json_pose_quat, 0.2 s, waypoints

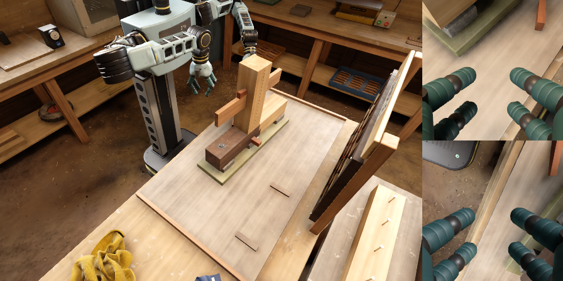R 341 -105 218, 2 1 -100, 92 39 2, 31, tips 18 -23 132, 19 24 131, -19 23 131, -19 -23 131. L 404 207 116, 46 -52 -72, -80 -60 -8, 29, tips 19 23 131, 19 -23 131, -19 -23 131, -19 22 131. Base. Camera 860 -722 807, -41 53 -75, 79 61 0
{"right": {"position": [0.341, -0.105, 0.218], "rotation": [0.006, 0.553, 0.833, 0.010], "gripper": 0.031, "thumb": [0.018, -0.023, 0.132], "index": [0.019, 0.024, 0.131], "middle": [-0.019, 0.023, 0.131], "ring": [-0.019, -0.023, 0.131]}, "left": {"position": [0.404, 0.207, 0.116], "rotation": [0.134, 0.822, -0.426, 0.352], "gripper": 0.029, "thumb": [0.019, 0.023, 0.131], "index": [0.019, -0.023, 0.131], "middle": [-0.019, -0.023, 0.131], "ring": [-0.019, 0.022, 0.131]}, "base": [0.000, 0.000, 0.000]}

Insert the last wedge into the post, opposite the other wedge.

{"right": {"position": [0.341, -0.105, 0.219], "rotation": [0.006, 0.553, 0.833, 0.008], "gripper": 0.030, "thumb": [0.019, -0.024, 0.132], "index": [0.019, 0.023, 0.131]}, "left": {"position": [0.415, 0.133, 0.100], "rotation": [0.181, 0.785, -0.450, 0.384], "gripper": 0.030, "thumb": [0.019, 0.023, 0.132], "ring": [-0.019, 0.023, 0.131]}}
